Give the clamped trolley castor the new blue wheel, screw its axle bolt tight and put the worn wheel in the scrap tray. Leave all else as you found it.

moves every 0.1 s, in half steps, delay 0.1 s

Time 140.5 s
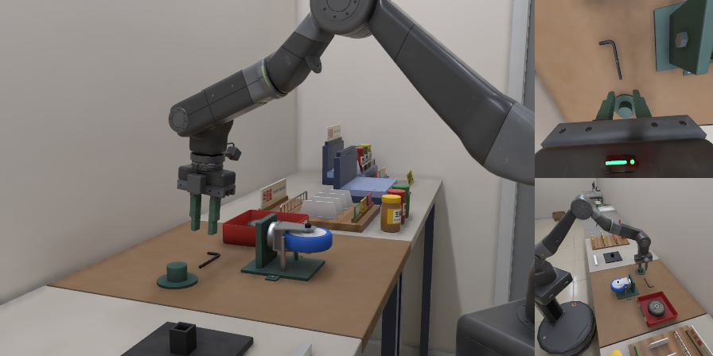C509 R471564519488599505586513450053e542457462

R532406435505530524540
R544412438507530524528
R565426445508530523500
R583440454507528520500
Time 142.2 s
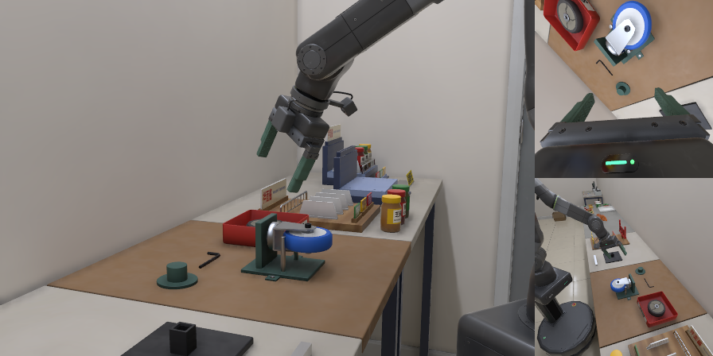C509 R508535499462589527546543422110e587426438

hold
R502500501
R503500502
hold
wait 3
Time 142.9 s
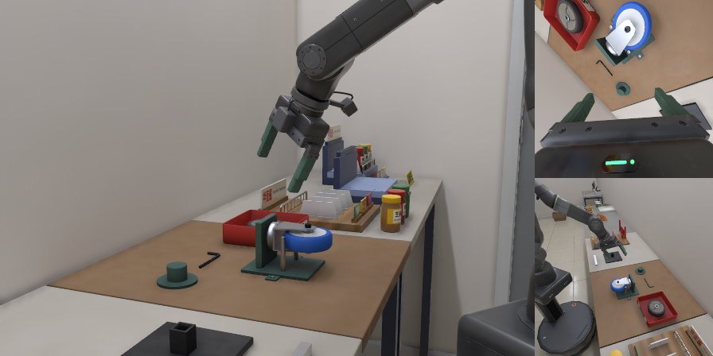C509 R508535499462589527546543422110e587426438

hold
hold
hold
hold
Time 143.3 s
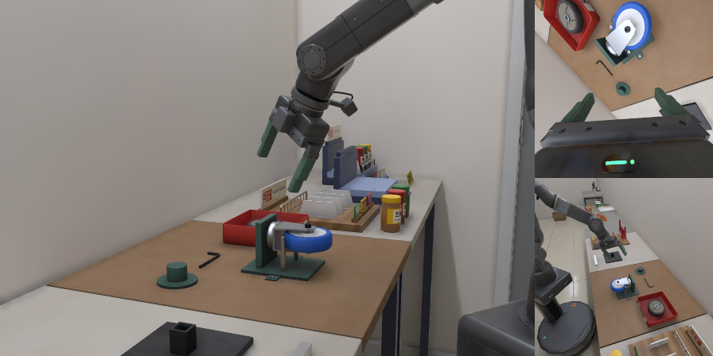C509 R508535499462589527546543422110e587426438

hold
